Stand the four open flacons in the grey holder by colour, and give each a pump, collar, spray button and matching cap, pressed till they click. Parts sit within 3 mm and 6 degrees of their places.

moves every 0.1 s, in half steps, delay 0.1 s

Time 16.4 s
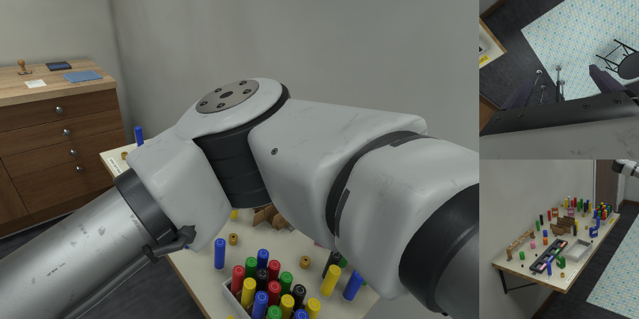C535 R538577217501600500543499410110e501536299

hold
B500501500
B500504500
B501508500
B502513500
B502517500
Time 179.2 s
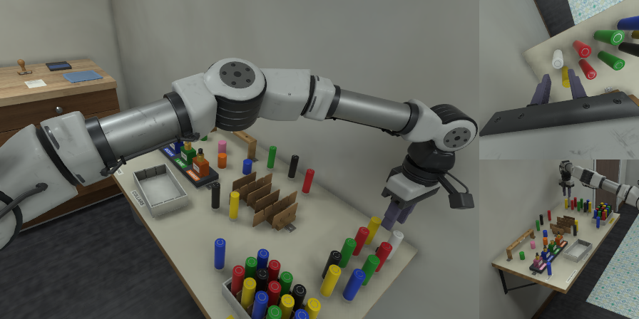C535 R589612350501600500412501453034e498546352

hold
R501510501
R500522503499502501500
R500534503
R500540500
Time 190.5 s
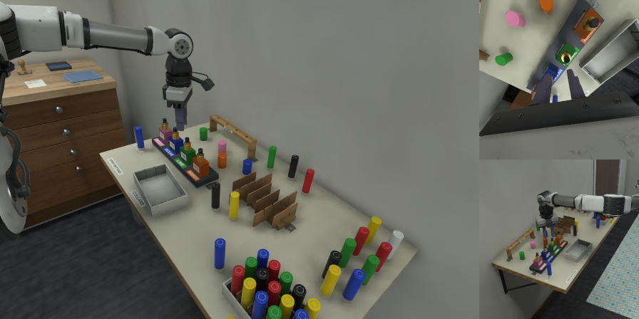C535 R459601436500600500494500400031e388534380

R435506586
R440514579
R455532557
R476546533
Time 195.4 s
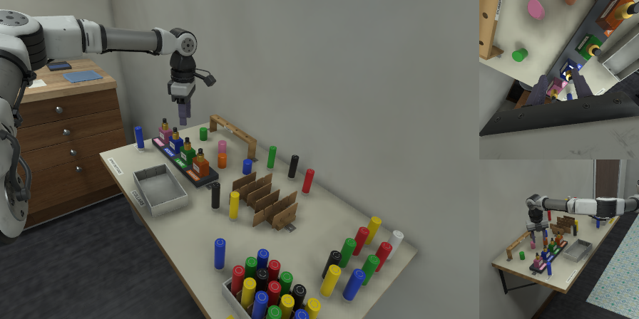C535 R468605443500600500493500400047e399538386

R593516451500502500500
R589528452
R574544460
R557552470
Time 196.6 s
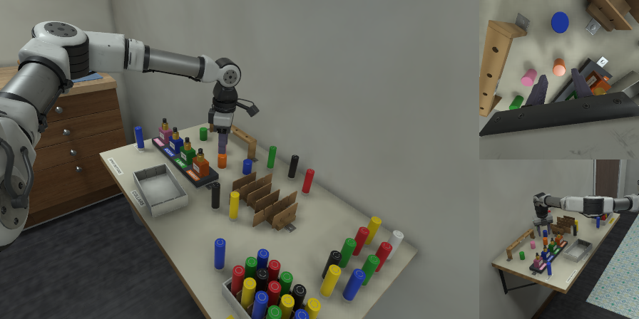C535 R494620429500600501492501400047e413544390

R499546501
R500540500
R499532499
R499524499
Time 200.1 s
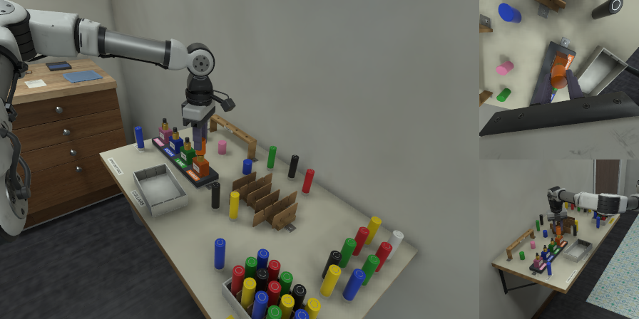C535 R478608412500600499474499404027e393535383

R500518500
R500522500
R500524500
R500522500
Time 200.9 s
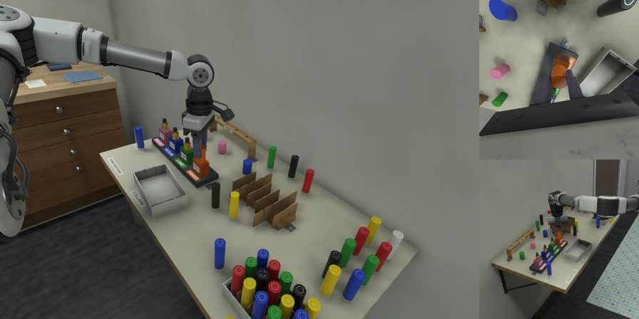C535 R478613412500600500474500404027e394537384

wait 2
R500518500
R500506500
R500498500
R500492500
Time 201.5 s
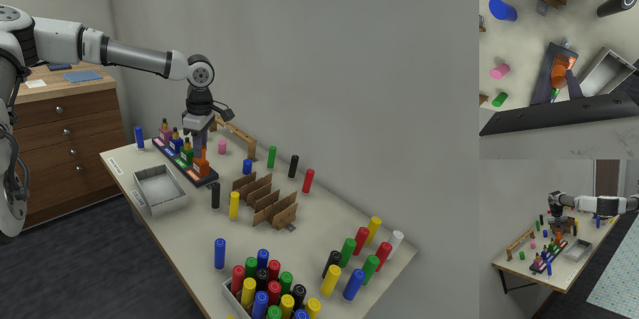C535 R478613412500600500474500404027e394537384

R501490499
hold
hold
hold
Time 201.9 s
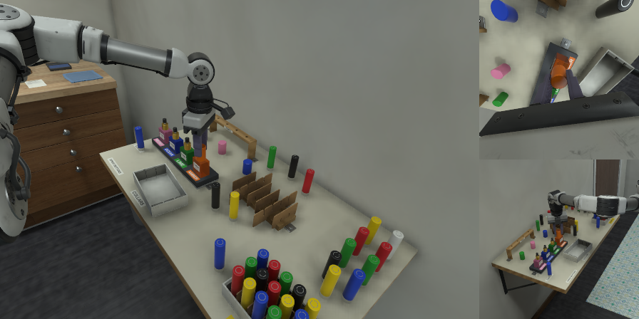C535 R478612412500600499474499404027e394536383

R500504500
R499508499
R499508499
hold
hold
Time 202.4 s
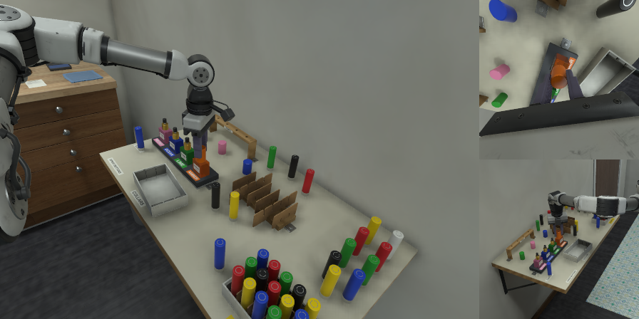C535 R478613411500600499474500404027e394537384

hold
R500502500499500501520
hold
hold
hold
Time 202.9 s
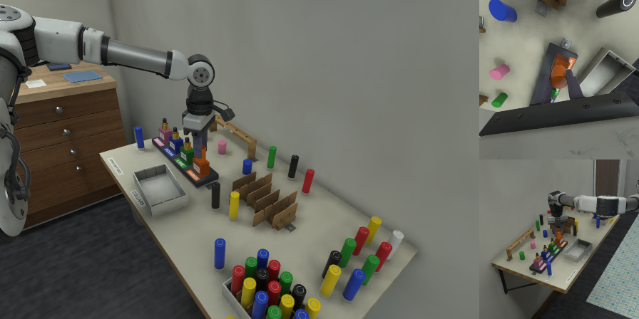C535 R478613412500600499474499404027e394537384

hold
hold
hold
hold
R500482500
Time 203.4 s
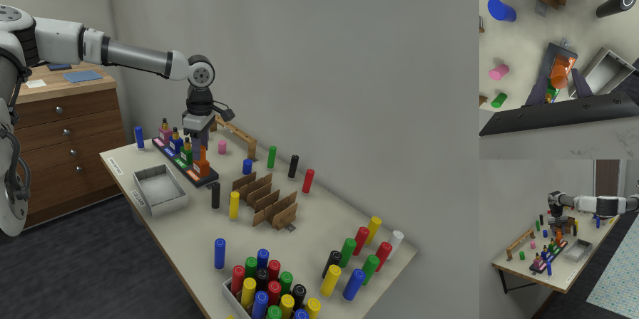C535 R478614411500600499474499404047e394537384

R500462500
R500442503
R501434507
R513446532500494500500
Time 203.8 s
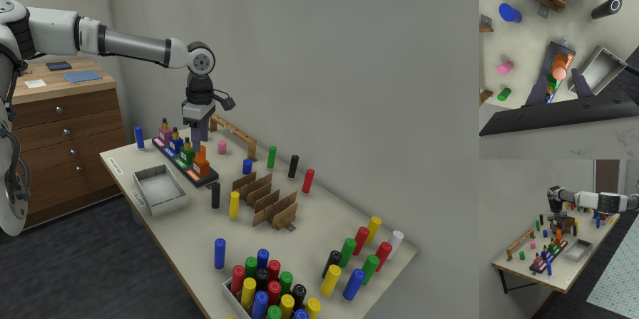C535 R478604412500600499474499404047e394533382

R524466559500486500500
R533484581500480500500
R535494592503480500500
R535508595503480500500
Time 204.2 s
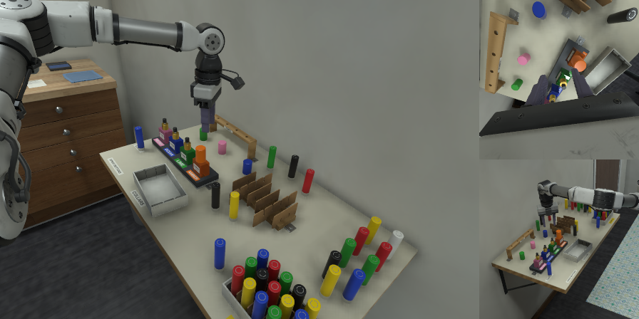C535 R485597428500600499486499401047e405532385

R534520591503478500500
R530544581501478501500
R526566568503480500500
R519576548501482499500
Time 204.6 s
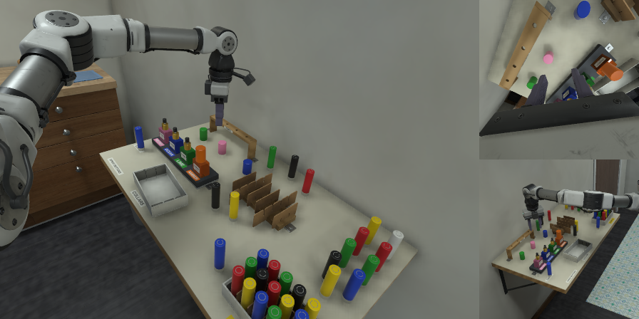C535 R491606445500600499502499400047e419541390

R510572529503484500500
R502556514503490500500
R501536504
hold
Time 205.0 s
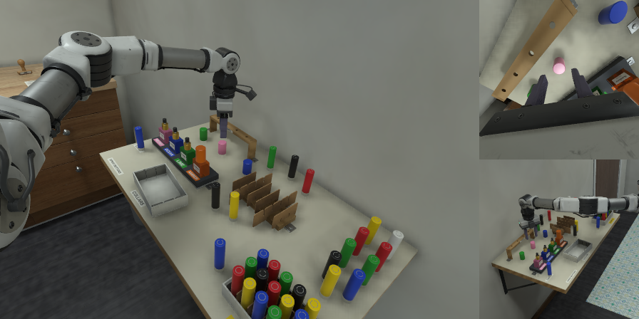C535 R493617449500600500509500400047e423547392

R500504500
hold
hold
R500520500
R500540500
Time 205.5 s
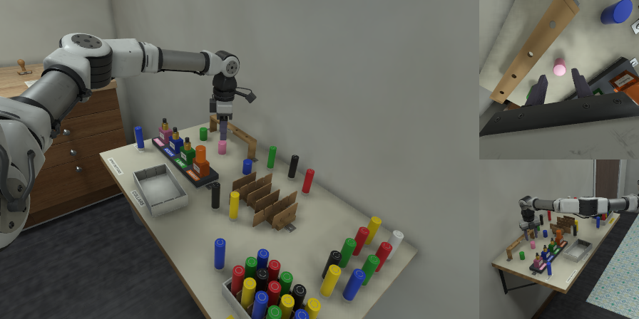C535 R493620449500600501509501400047e423549392

R500548500
R500542500
R499532499
R499524499
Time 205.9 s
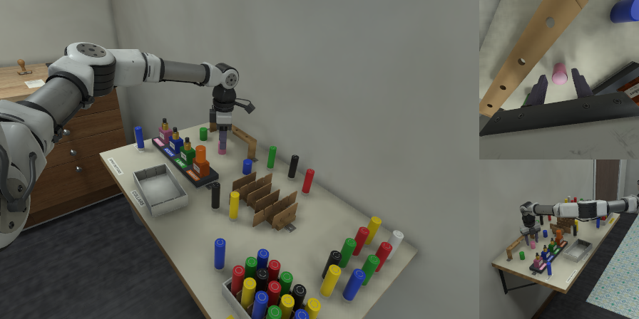C535 R493628449500600500509500400047e423552393

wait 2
R500500500
hold
R500500500500500500460
R500500500500500500460
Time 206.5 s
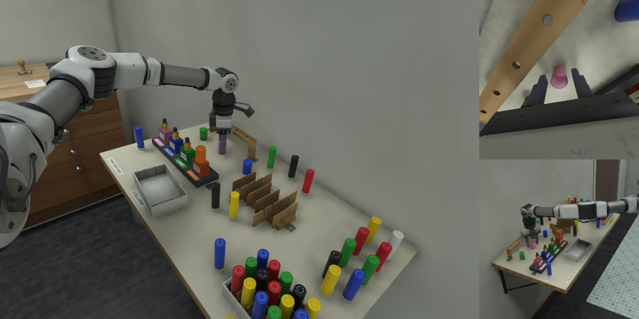C535 R492630449500600501509501400047e423554393

R500500500500500500460
R500500500500500500460
hold
hold
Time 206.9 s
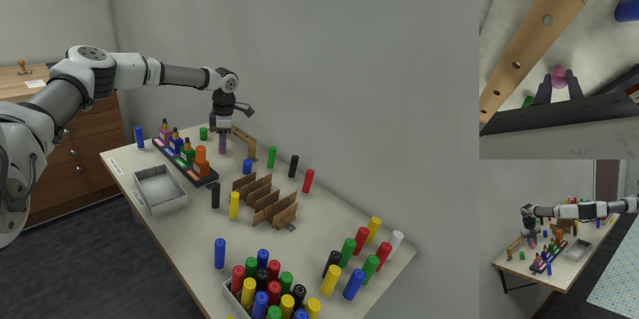C535 R492630449500600501509501400028e423554393

R500496500
R499478501
R496456501
R484428503e482470495
R470408506
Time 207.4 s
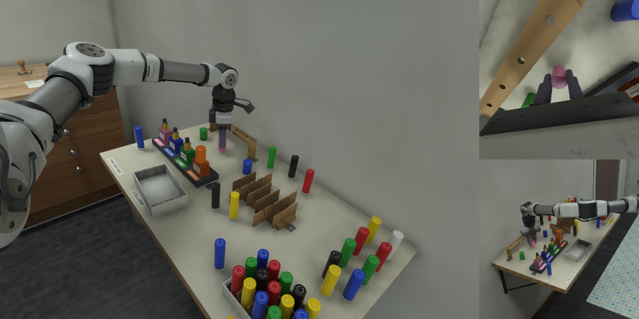C535 R492624449500600501509501400028e421550392

R447406507
R429420508
R413444511
R400466515
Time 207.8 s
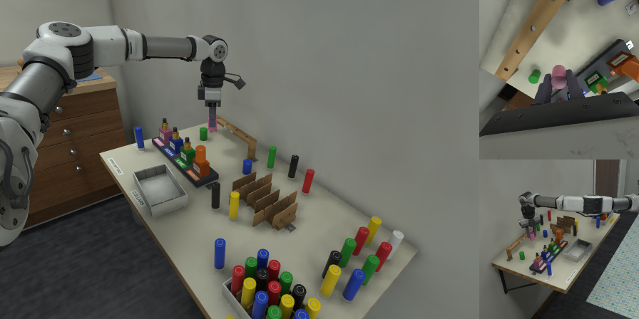C535 R479605451500600501509501400028e410541389

R392484515
R390496513
R399500513499502501500
R412502513
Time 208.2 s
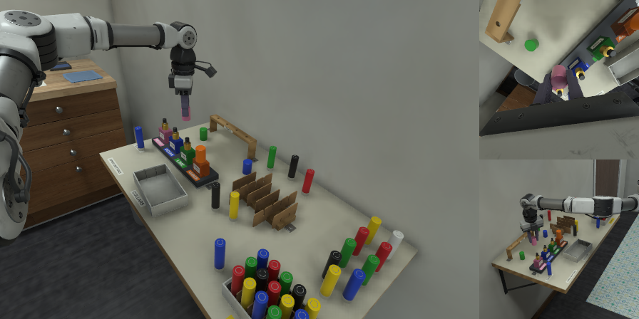C535 R456602454500600501509501400028e395539385

R436502510
R459500505
R481500503
hold
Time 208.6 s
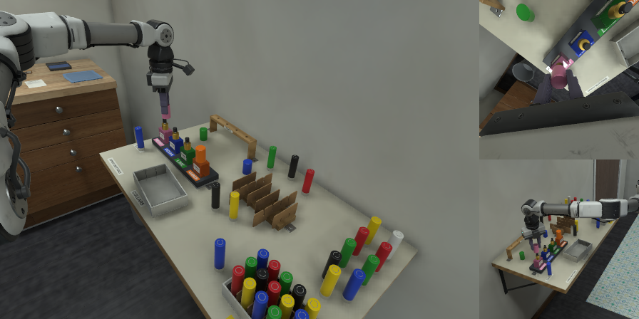C535 R444602456500600500508500400028e390539383

R500500500
hold
hold
hold
R500516500501500499500
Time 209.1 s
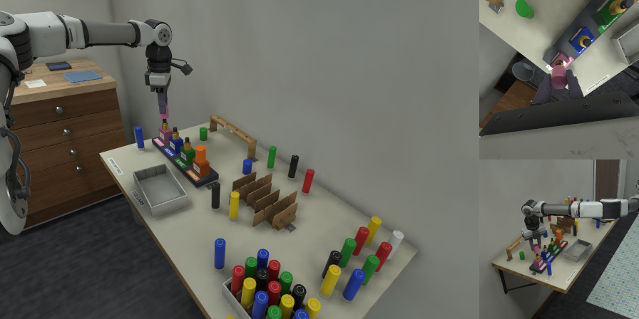C535 R443602456500600500508500400028e390539383

R501530499
R499530499501500499500
R500520500
R500516500
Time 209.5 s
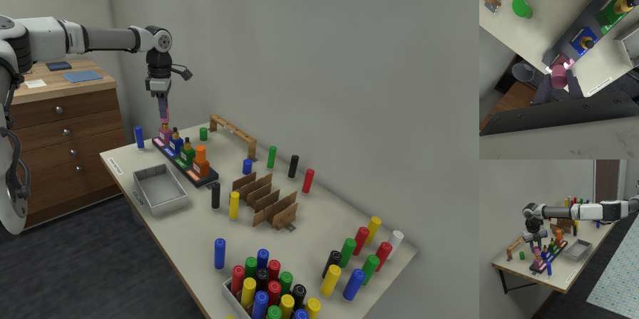C535 R443607456500600501508501400028e388541383

R500518500
R500524500
R500526500
R500522500
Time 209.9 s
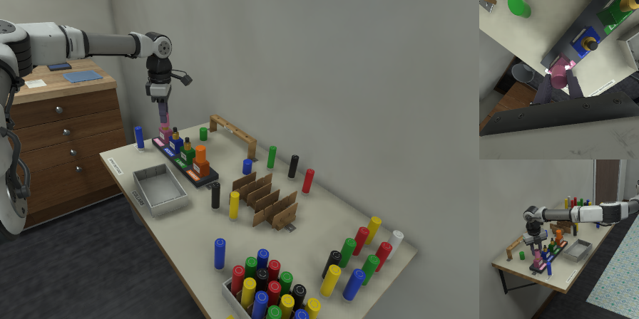C535 R443612456500600501508501400028e388543383

R500520500
R500522500
R500528500
R500530500
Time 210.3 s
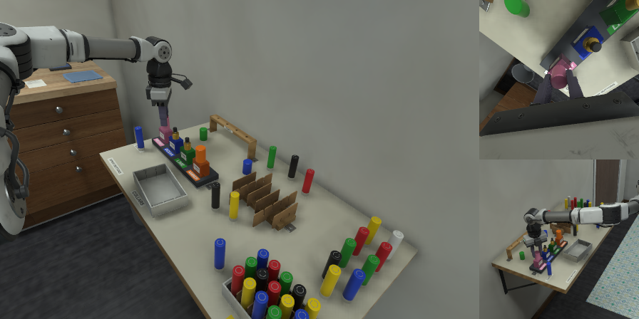C535 R443613456501600502508502400028e388544383

hold
hold
hold
R500514500
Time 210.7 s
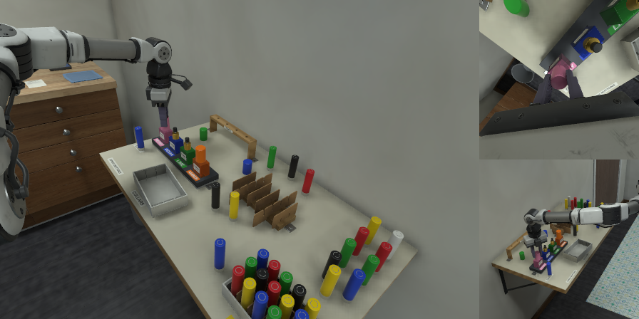C535 R443614456501600502509502400027e388544384

R500504500
R500496500
R500490500
hold
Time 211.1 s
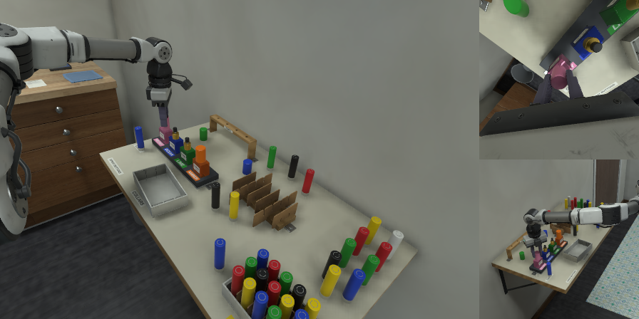C535 R443613456501600501508501400027e388544383

R500494500
hold
hold
R500504500
R500508500
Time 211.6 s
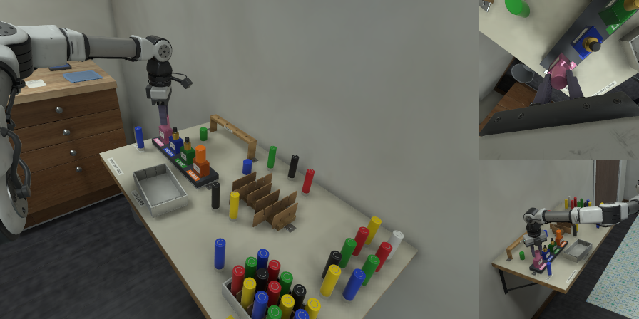C535 R443613456501600501508501400027e388543383

R500508500
hold
hold
R500500500501500501520
hold
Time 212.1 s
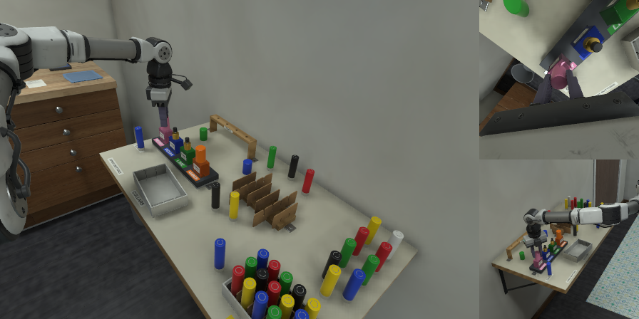C535 R443614456500600501508501400027e388544383

R500500500500500500500
hold
hold
hold
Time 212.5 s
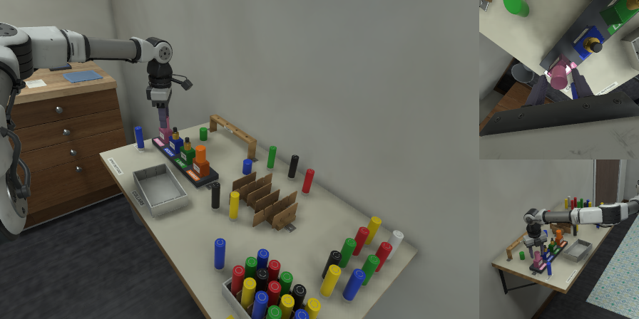C535 R443614456500600502508502400047e388544383

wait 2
R500486500
R501468501
R510454505
R524450511
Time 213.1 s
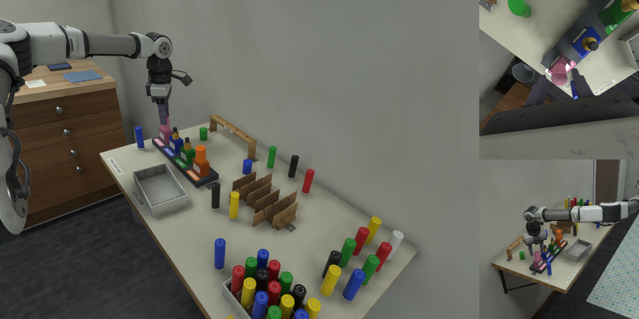C535 R444609456500600502508501400047e388542383

R550460525
R575476538
R586492541499498501500
R584506542
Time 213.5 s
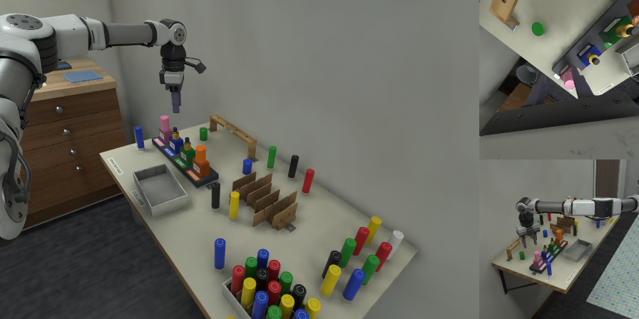C535 R458602463500600501509501400047e405542389

R579530539
R566552534
R547564525
R528562516500498500500
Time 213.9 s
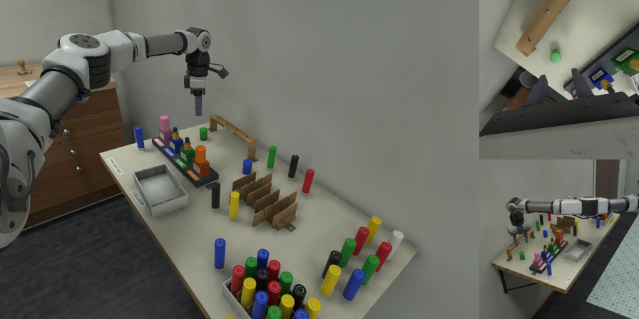C535 R472611470500600500509500400047e425551392

R512548508
R506530503
R500514500
hold
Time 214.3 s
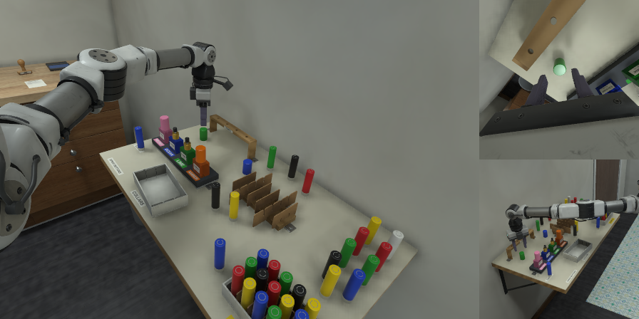C535 R474618471500600500510500401047e428555393

hold
hold
R500520500
R500540500
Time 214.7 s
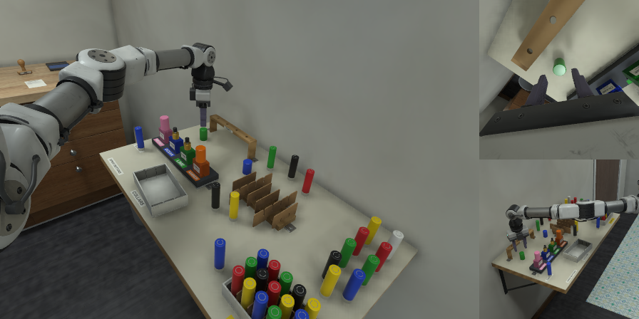C535 R474620471500600500510500401047e428556393

R500548500
R500540500
R500532500
R500522500
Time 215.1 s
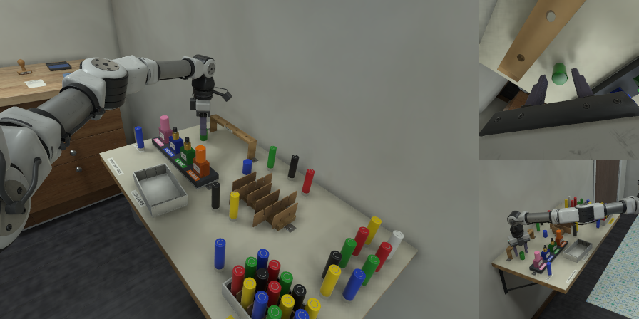C535 R474629471500600500510500401047e428560393

R500512500
hold
R500500500
hold
R500500500501500499460
R500500500501500499460
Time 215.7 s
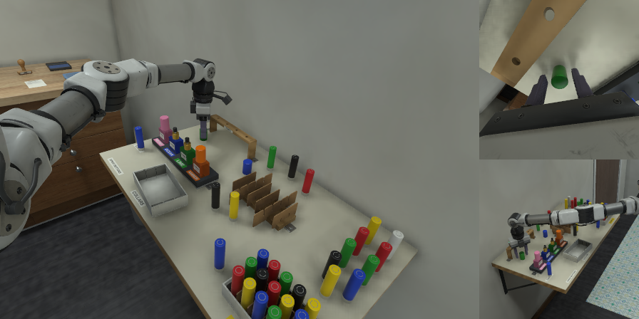C535 R474630471500600500510500401047e428561393

R500500500500500500460
R500500500500502500460
R500500500500502500472
hold
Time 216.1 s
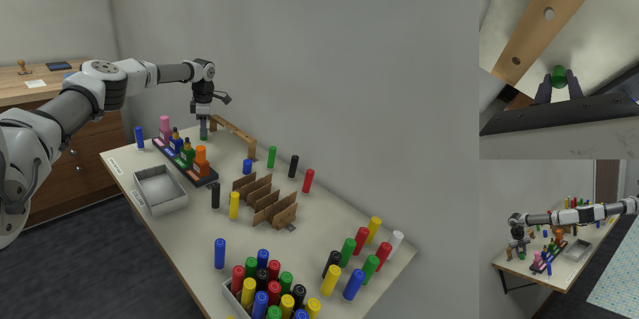C535 R474630471501600501509501400027e427561393

R500498500
R501480499
R500458497
R496430487500504500500
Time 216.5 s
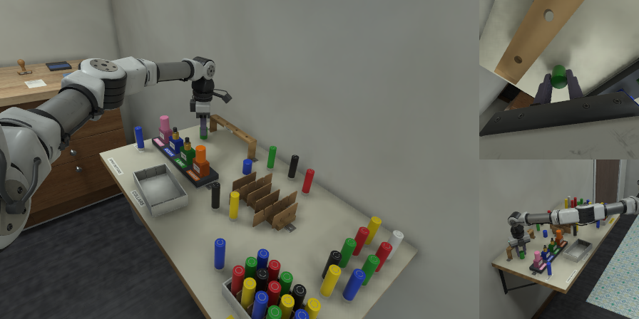C535 R474626471500600501509501400027e427558393

R496410474500508500500
R492408456500508500500
R490418439497508500500
R487440420497510500500
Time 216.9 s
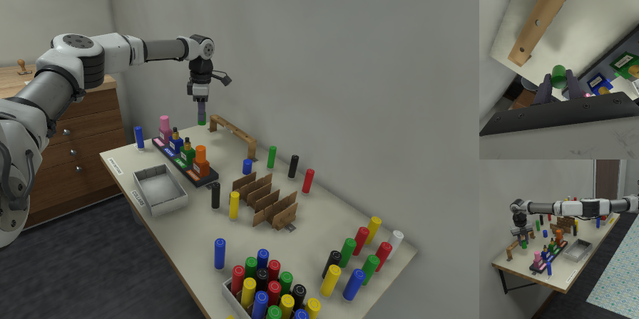C535 R473607462500600501504501400027e415545391

R485462406497510500500
R482482397500510500500
R484494396500510500500e422474471
R485502403497510500500e435482473
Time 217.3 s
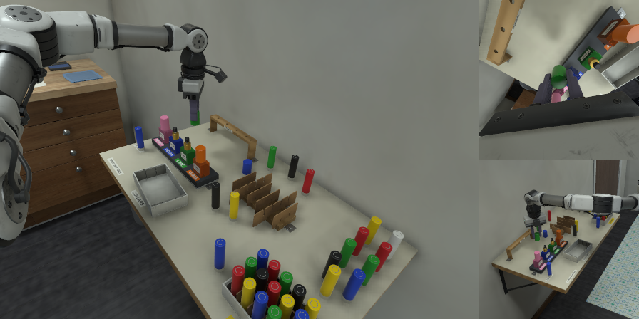C535 R469602441500600502496502400027e397536384

R486502416497508500500e450482475
R490502439
R495502462497502500500
R498500483497502500500
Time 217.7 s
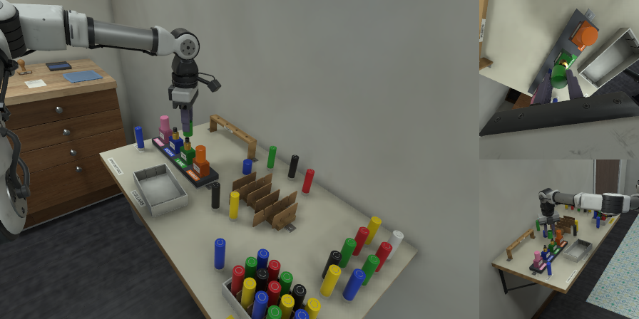C535 R467602427500600501492501400027e389533380

R500500494
hold
hold
R501516501503500500500
R501530501
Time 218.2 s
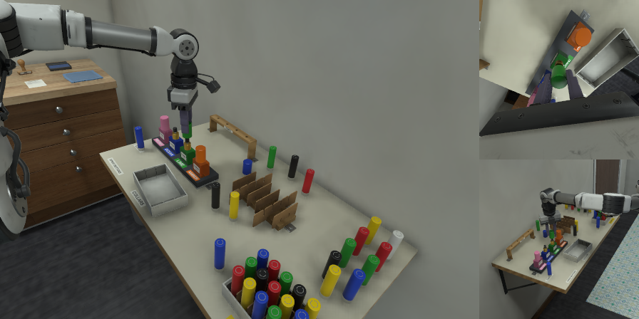C535 R467602426500600500491500400027e389532380

R500528500503500500500
R500520500
R500516500
R500518500
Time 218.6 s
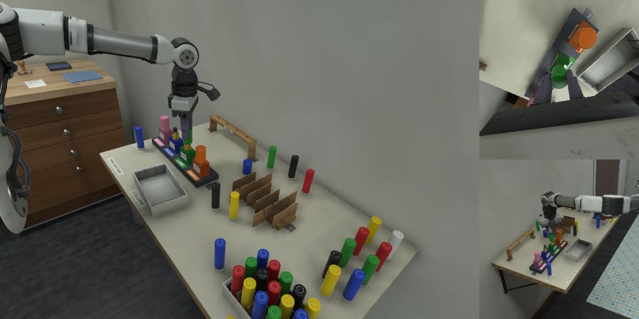C535 R467608426500600502491502400027e389535381

R500524500
R501530501
R500524500
R500520500
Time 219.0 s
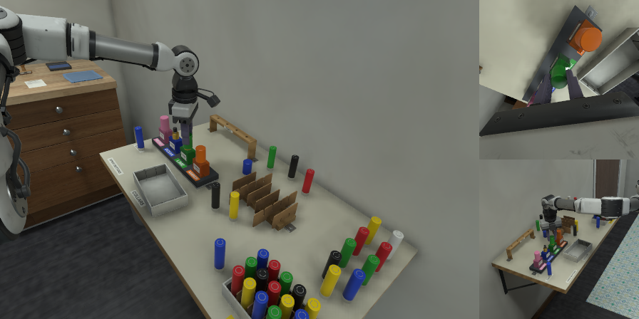C535 R467612426500600502491502400027e389536382

R499522499
R500528500
R499530499
hold
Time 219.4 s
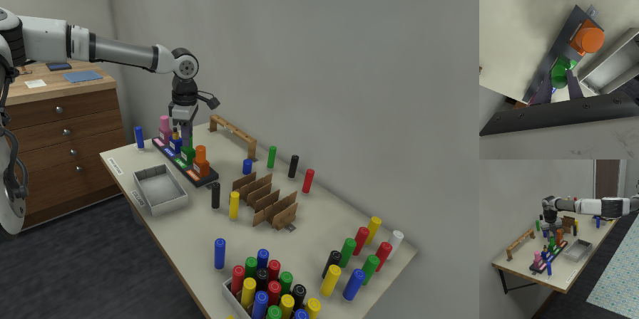C535 R467613426501600502491502400027e389537382

hold
R500516500
R500504500
R500496500
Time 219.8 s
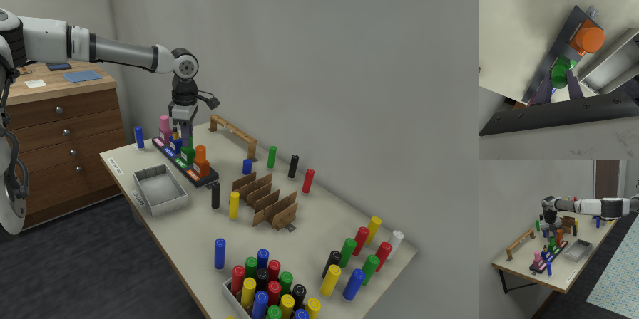C535 R467613426501600502491502400027e389537382

R500492500
R500490500
hold
hold
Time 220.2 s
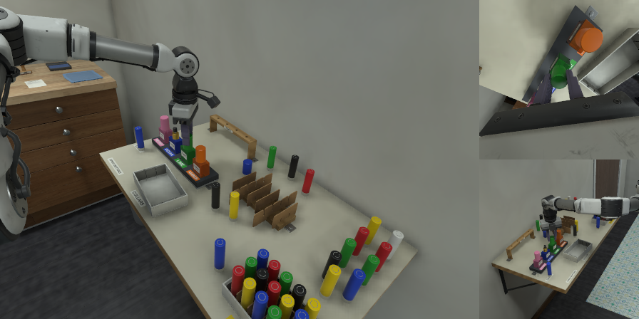C535 R467612426500600502491502400027e389536381

hold
hold
R500504500
R500510500
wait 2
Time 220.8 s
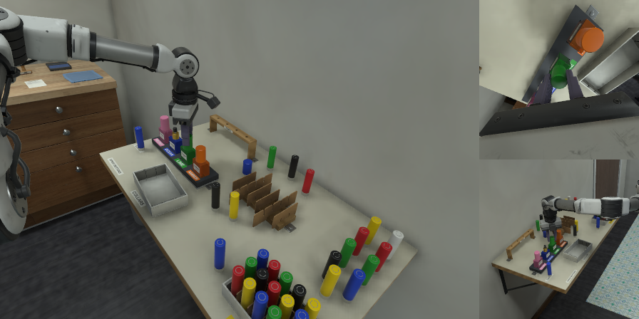C535 R467613426500600502491502400027e389537382

hold
R500502500500500500520
hold
hold
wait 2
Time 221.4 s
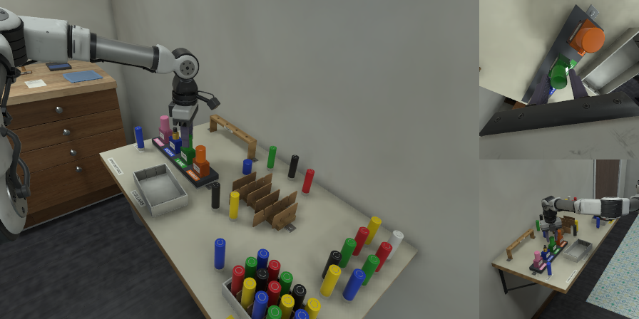C535 R467613426500600502491502400047e389537382

hold
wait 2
R504482499500502500500
R516464499500506500500
R543452496500510500500
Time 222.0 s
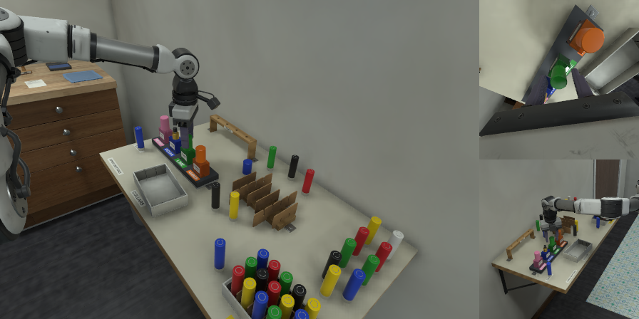C535 R468611426500600502490502401047e390535382

R573450494500514500500
R591462493500518500500
R600478491499518501500
R602496491499518501500
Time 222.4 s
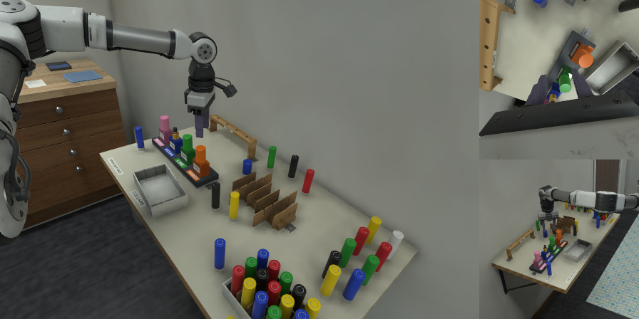C535 R484602425500600502479502402047e404533386

R604510492500518500500
R597528493499518499500
R588546493499516499500
R565560495500516500500
